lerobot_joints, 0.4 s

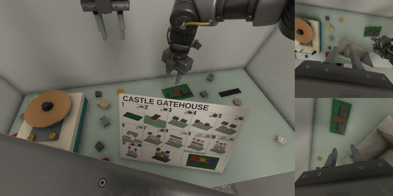R joints 110 -4 -114 81 -68 23 29, 540 1 195, 0 0 -100, -56 -83 0, 42. L joints 144 23 -121 107 -69 44 5, 470 200 404, 0 0 -100, 28 -96 0, 42. Torso joints 741. Base. Camera 121 15 626, 56 13 -82, 23 -97 0
{"right_j1.pos": 109.6, "right_j2.pos": -3.9, "right_j3.pos": -113.6, "right_j4.pos": 80.6, "right_j5.pos": -68.3, "right_j6.pos": 23.3, "right_j7.pos": 29.0, "right_grip.pos": 38, "left_j1.pos": 143.7, "left_j2.pos": 23.4, "left_j3.pos": -121.3, "left_j4.pos": 107.4, "left_j5.pos": -69.5, "left_j6.pos": 44.0, "left_j7.pos": 4.7, "left_grip.pos": 38, "t1.pos": 741.5, "forward.pos": 0.0, "left.pos": 0.0, "turn_left.pos": 0.0}

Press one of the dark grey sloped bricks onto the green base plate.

{"right_j1.pos": 109.6, "right_j2.pos": -4.2, "right_j3.pos": -113.6, "right_j4.pos": 80.3, "right_j5.pos": -68.3, "right_j6.pos": 23.4, "right_j7.pos": 28.5, "right_grip.pos": 38, "left_j1.pos": 143.8, "left_j2.pos": 23.6, "left_j3.pos": -121.3, "left_j4.pos": 107.6, "left_j5.pos": -69.5, "left_j6.pos": 43.9, "left_j7.pos": 4.7, "left_grip.pos": 38, "t1.pos": 741.4, "forward.pos": 2.9, "left.pos": 0.3, "turn_left.pos": 11.7}
